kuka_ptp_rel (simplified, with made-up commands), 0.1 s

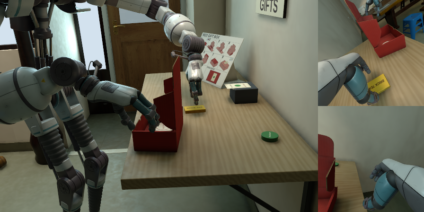R joints 6 40 -8 127 22 -57 46, 585 -259 172, 30 30 -91, 95 -15 27, 70, tips 21 12 153, 30 103 154, 5 103 154. L joints 64 67 -82 107 85 -36 -28, 557 268 67, 0 0 -100, -49 87 0, 47, tips 21 -12 153, 21 -104 155, 9 -55 93. Torso joints 551. Base. Camera 986 -904 517, -43 83 -36, 89 44 -7

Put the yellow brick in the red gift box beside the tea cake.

R: GRIP(70.9)
L: PTP_REL {A1 -0.72, A2 -0.59, A3 -0.17, A4 -0.82, A5 -0.27, A6 0.71, A7 -0.38}
L: GRIP(47.2)
